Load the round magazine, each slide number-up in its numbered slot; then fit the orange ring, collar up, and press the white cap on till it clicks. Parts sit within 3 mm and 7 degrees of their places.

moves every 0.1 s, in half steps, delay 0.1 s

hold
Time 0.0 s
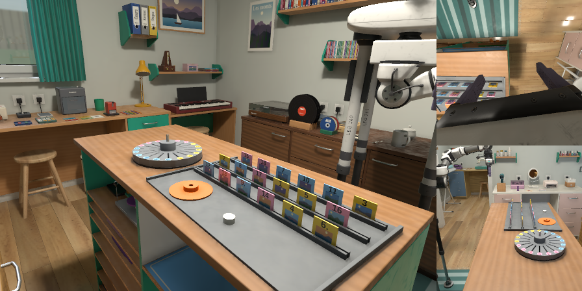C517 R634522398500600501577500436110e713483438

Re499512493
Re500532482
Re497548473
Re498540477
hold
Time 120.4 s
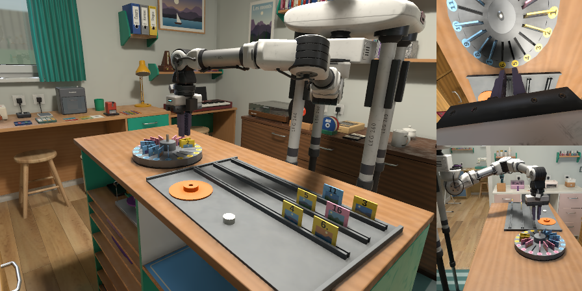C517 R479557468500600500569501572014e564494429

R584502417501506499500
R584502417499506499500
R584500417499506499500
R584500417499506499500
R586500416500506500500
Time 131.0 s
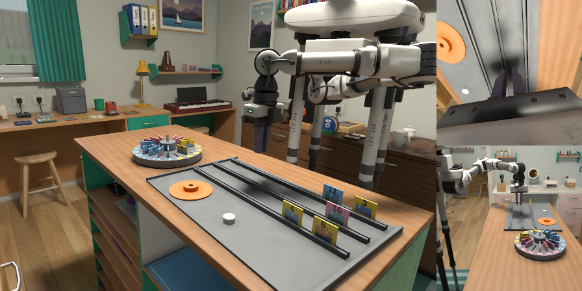C517 R535557429499600500575501566014e629498425

R599502425499508499500
R599502425499508499500
R596506425499506499500
R591514427499506499500
R576524441
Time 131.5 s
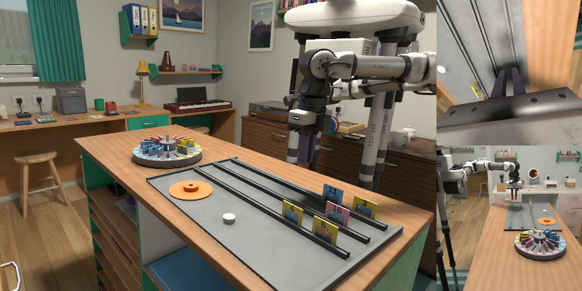C517 R560558410500600500580500561014e649503434

R559532455
R534532475500500500500
R512526489
R501516499
hold
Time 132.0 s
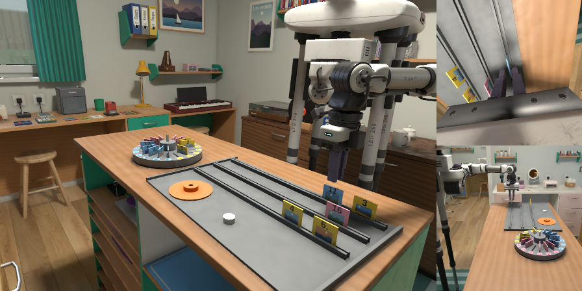C517 R570565402500600500580500560014e654507437

hold
hold
R499516499
R499534499
R500538500
R500528500
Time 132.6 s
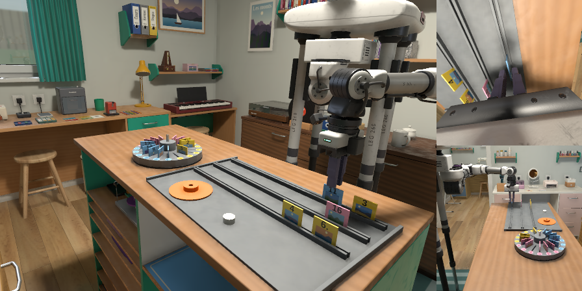C517 R570569402500600500580500560014e654509436

R500516500
hold
hold
R500498500500500500486
hold
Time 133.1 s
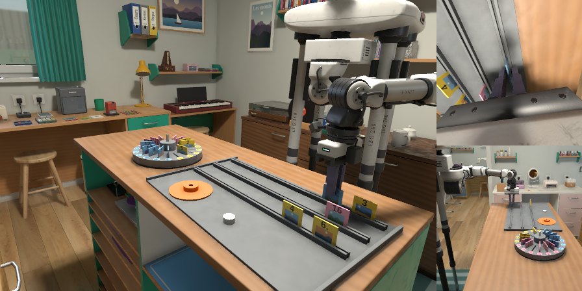C517 R570572402500600500580500560014e654510436

hold
hold
hold
hold
hold
R500496500
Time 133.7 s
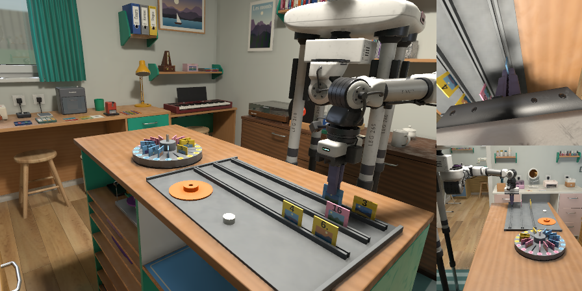C517 R570572402500600500580500560002e654510436

R500490500
R500474500
R499458501
R491432505
R478414514500496500500
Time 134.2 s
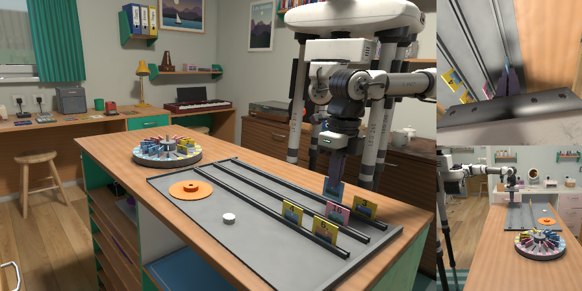C517 R569564403500600500580500560002e654506437

R450416531500490500500
R426432547500484500500
R407456558501478499500
R401474564501472501500
R397488565501468501500
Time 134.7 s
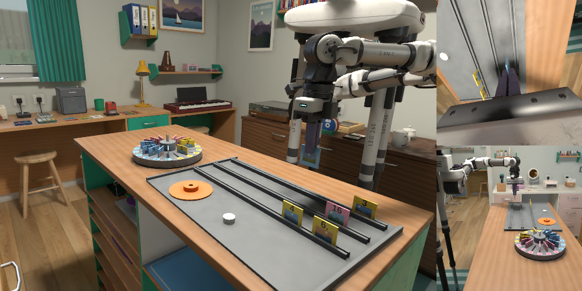C517 R551549414500600500570500571002e640495431

R397496565501466501500
R397500565501466501500
R397500565500468500500
R397500565500468500500e397500474
R397500565501466501500e392516475
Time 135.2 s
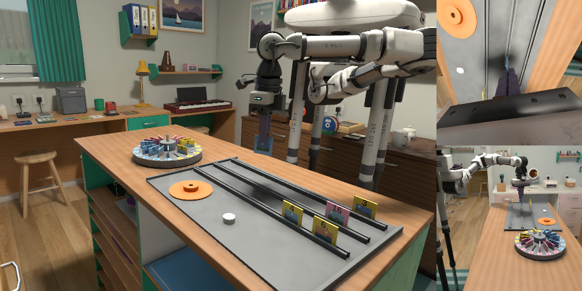C517 R526548430501600500547500588002e616489424

R397502565501466501500e392512484
R397500565499466501500
R397498565499468501500
R397498565500468503500e386514505
R399500564501466501500e385524509
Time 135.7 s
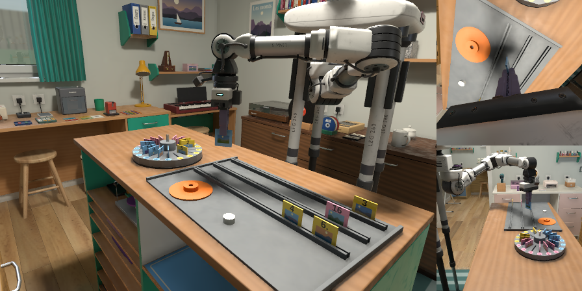C517 R500548447500600500520500598002e588490423

R397502565501466501500
R397500565500466500500
R397500565500468500500
R399500564500468500500
R399500564500468503500
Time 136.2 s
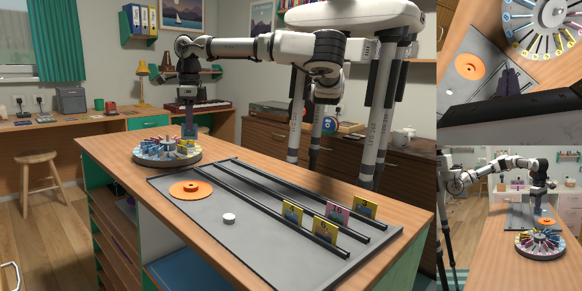C517 R474548463501600500491500600002e560491432

R397500565500468503500
R397502565500468503500
R399508564500474500500
R403516560500480500500
R416530550
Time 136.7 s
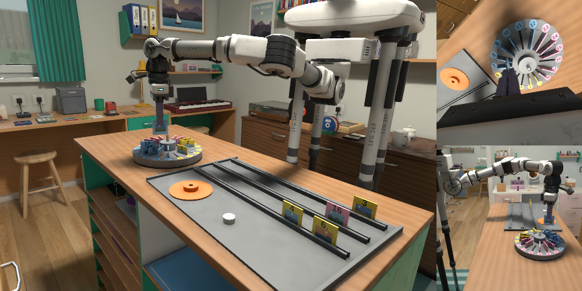C517 R449549479501600500467500595002e535494450

R435542539500496503500
R463554519
R485558508
R499550499
R501534499500500500500
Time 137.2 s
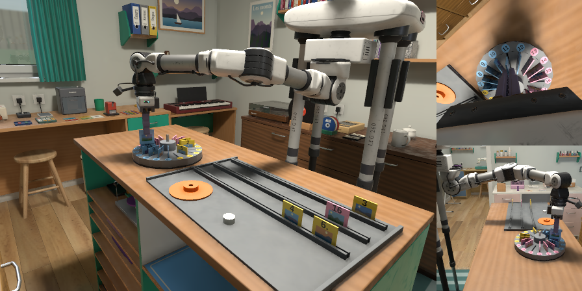C517 R441562485500600500466500594002e527502457

R501516499
hold
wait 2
R497504500
R497512500
R499518501500498500500
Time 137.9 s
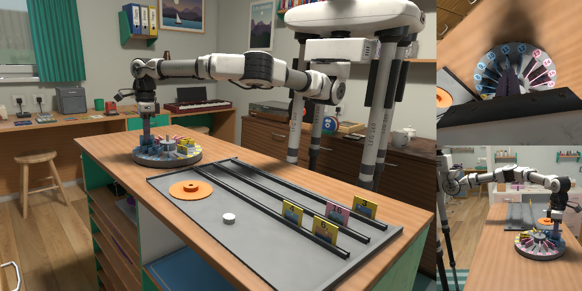C517 R440564484500600500466500594002e527503457

R500522500
R500522500
R500522500
R500520500
R500516500
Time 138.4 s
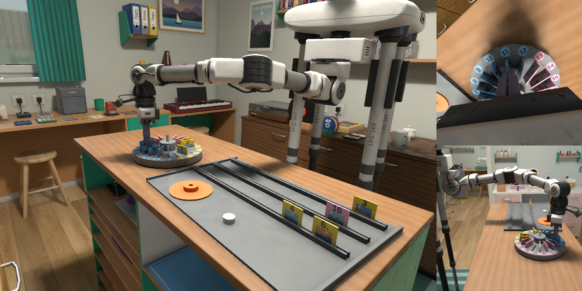C517 R440570484500600500465500594002e527506456

hold
R500502500
hold
hold
R500500500500500500512
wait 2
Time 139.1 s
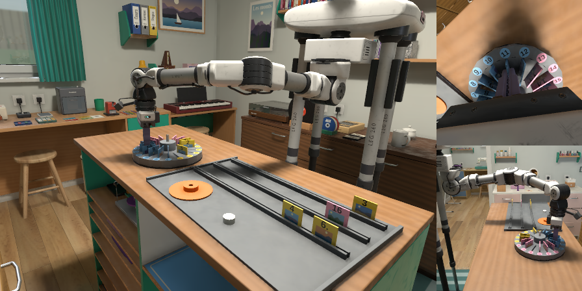C517 R440571484500600500465500594005e527506456

hold
hold
hold
R500498500
R500494500500502500500
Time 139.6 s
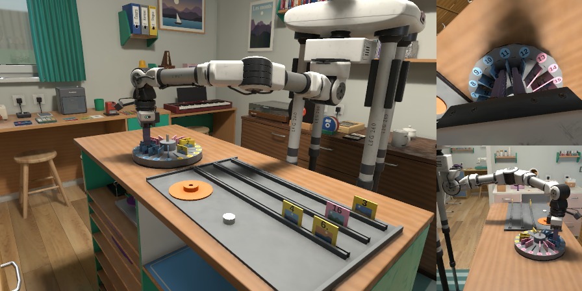C517 R440571484500600500465500594014e527506456

R500482500
R500466500
R509452489
R526446475500502500500
R547450450500508500500
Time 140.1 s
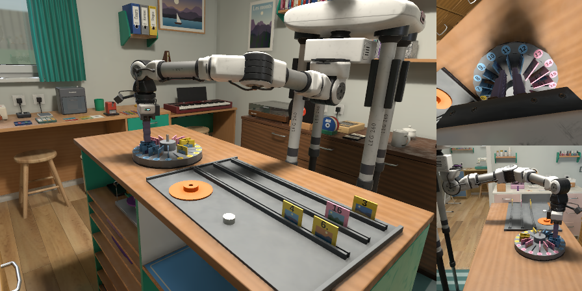C517 R442562482500600500466500594014e529502454

R565464432500516500500
R577478418500524500500
R583490413500530500500
R583494413500534500500
R583498413499534499500
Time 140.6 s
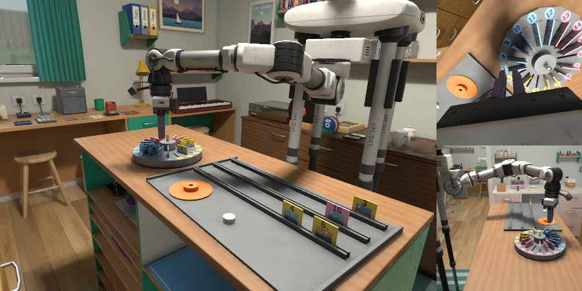C517 R461557463499600500486500599014e549497437

R583500413499536499500
R584502411500536497500
R584500411501536499500
R583500413500534500500
R583500413499536499500
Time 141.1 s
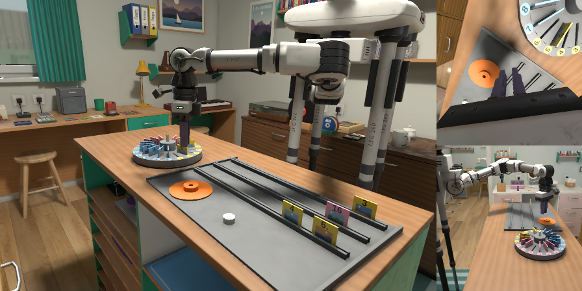C517 R482557441499600500517500599014e572497425

R584500414499536499500
R583500413499536499500
R584502411500534500500
R583500413500536500500
R584500414499536499500
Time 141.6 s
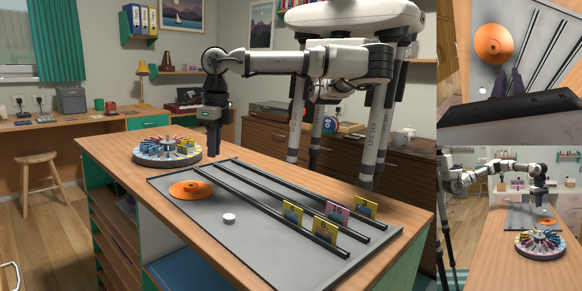C517 R503557419499600500546500589014e594499420

R583500413499536499500
R583500413499536499500
R584502411500536500500
R583502413499536499500
R583506413499530499500
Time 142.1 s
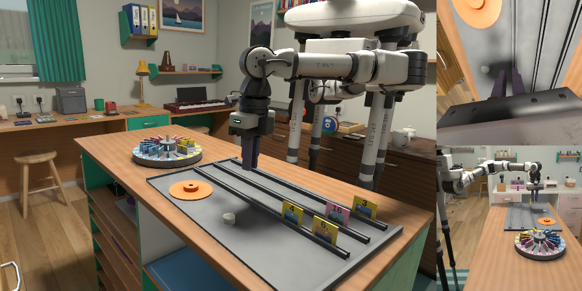C517 R523557397499600500571500570014e612502420

R580510415499526499500
R572520425500518500500
R557530441500510500500
R536534462
R517530483499502499500
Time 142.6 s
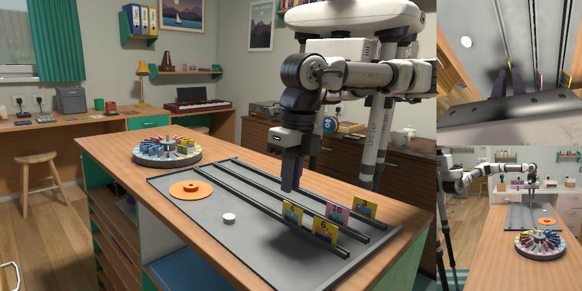C517 R539562381499600500580500560014e621506421

R504520496
R500510500
hold
hold
hold
R499516501
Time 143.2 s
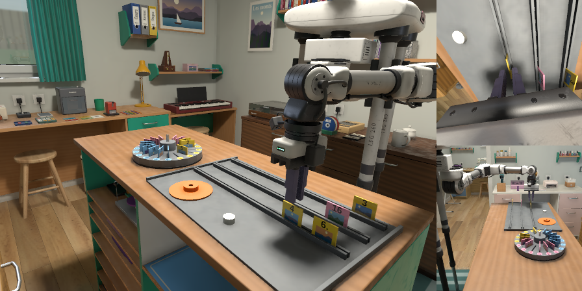C517 R540565380500600500581500559014e621508421

R499530501
R499536501
R500526500
R500514500
R500506500
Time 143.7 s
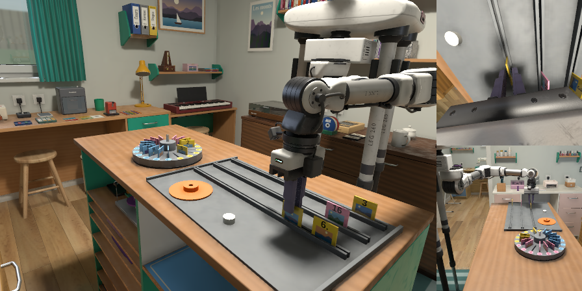C517 R540572380500600500581500559014e621511420

hold
R500500500500500500486
hold
hold
hold
hold
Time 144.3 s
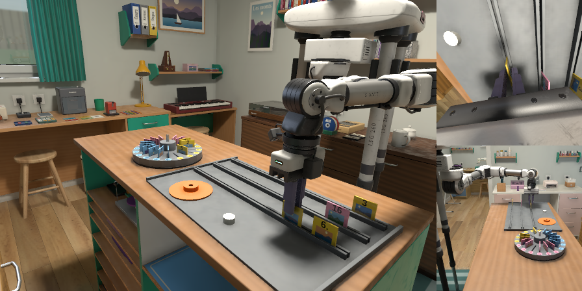C517 R540572380500600500581500559003e621511420

hold
hold
R500496500
R500490500
R500476500
R499460501
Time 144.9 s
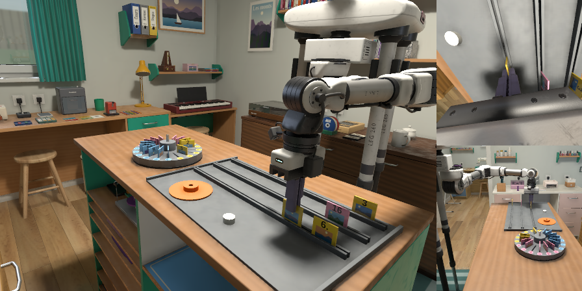C517 R540570380500600500581500559002e621510420

R494436508500498500500
R488418519e493466504
R472418544501494499500
R458430567501490499500
R445452586500486500500
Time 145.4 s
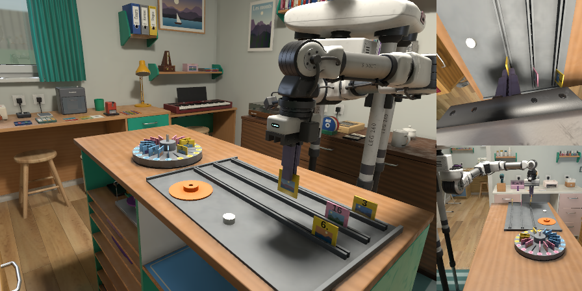C517 R535552388500600500578500562002e619501421

R442470594501484501500
R439488597501482501500
R436494600501482501500
R436498600500482500500
R437500601500482500500
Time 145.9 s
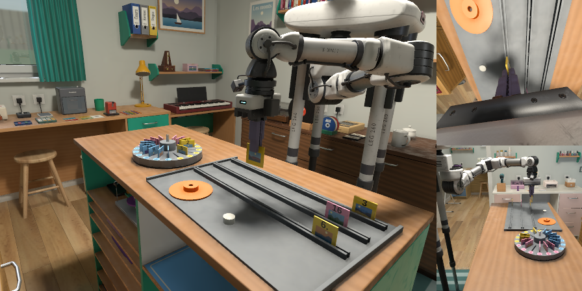C517 R520548412500600499568500573002e610496421

R436500600501482501500
R436500600501482501500
R436500600503482500500
R437500601503482500500
R439500600500482500500
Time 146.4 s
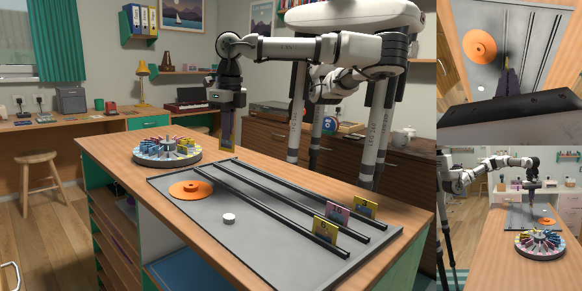C517 R504548437500600500555500583002e594492422

R439500600500482500500
R438500598500482500500
R436500600501482501500e413516516
R438502598501482501500e410522519
R439506600501484501500e409514527
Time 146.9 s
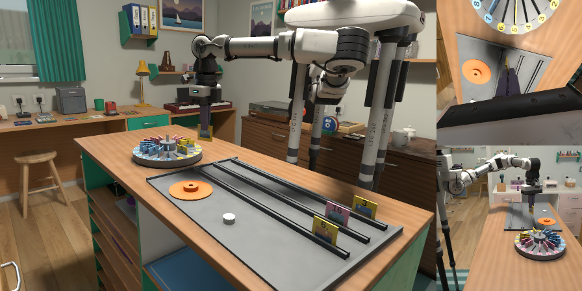C517 R489548462500600500542500591002e572492426

R439510597500486500500
R442516594500488500500
R452528578
R464542556
R480554531
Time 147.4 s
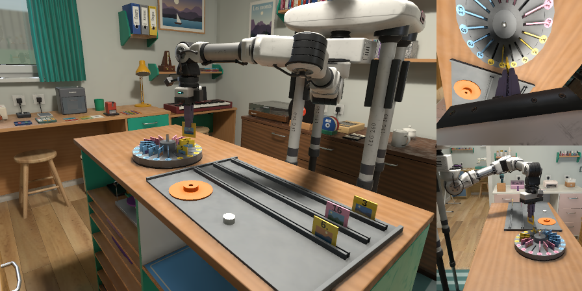C517 R476554483501600500534500594002e553493435

R492558512
R499548501
R501530499
R501514499
hold
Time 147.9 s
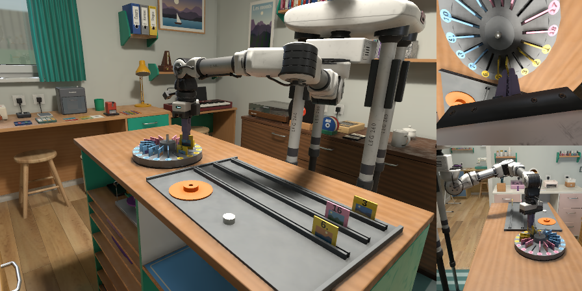C517 R475564484500600500534500594002e551498435

R500500500
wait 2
R500506500500498500500
R499512499
R499518499
R500520500
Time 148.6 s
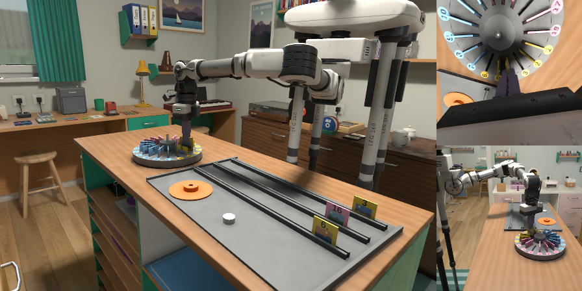C517 R475566484500600500533500594002e551499435

R500522500
R500522500
R500520500
R500516500
hold
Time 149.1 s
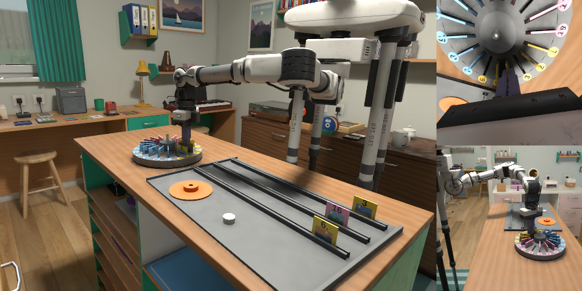C517 R475571484500600500533500594002e550501435

hold
hold
R500500500500500500512
hold
hold
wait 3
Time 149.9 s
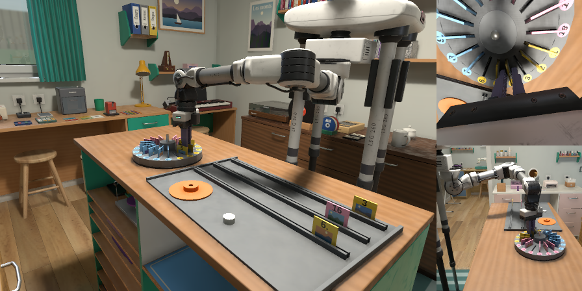C517 R475571484500600500533500594014e550501435

hold
R500496500
R501490499
R501474499
R504458496
R517446480500502500500
R535446458500504500500
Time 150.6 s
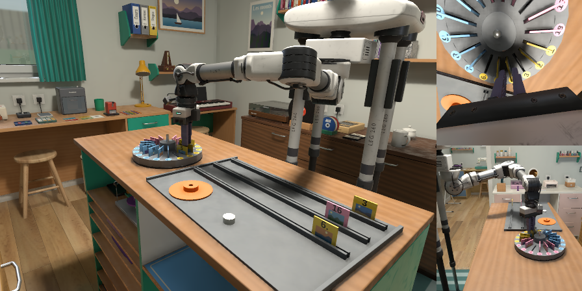C517 R475565484500600500533500594014e552498434

R556456434500506500500
R570472416500510500500
R579486408500514500500
R581494404500516500500
R581498404500518500500
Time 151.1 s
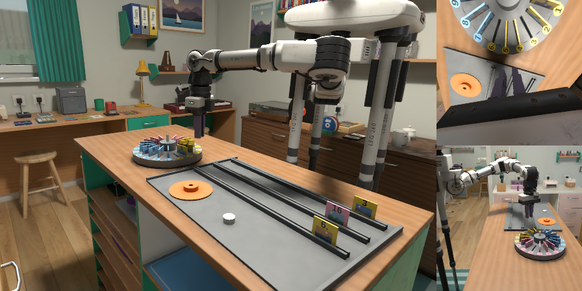C517 R491557465500600500541500591014e576495424

R579500405499518499500
R580500407499518499500
R580500407499518499500
R581500404500516500500
R581502404500516500500
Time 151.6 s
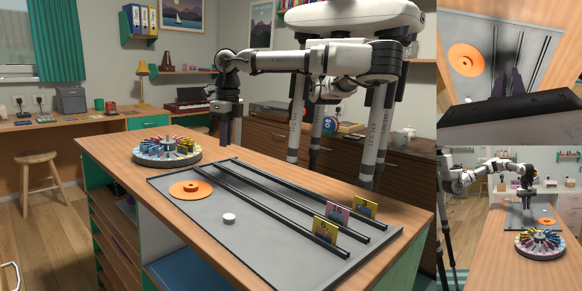C517 R511557442500600500555500583014e602498420

R581502404499518499500
R579500405499518499500e585520508
R580500407499518499500e579524510
R580500407499518499500e573522513
R581500404499518499500e568512517
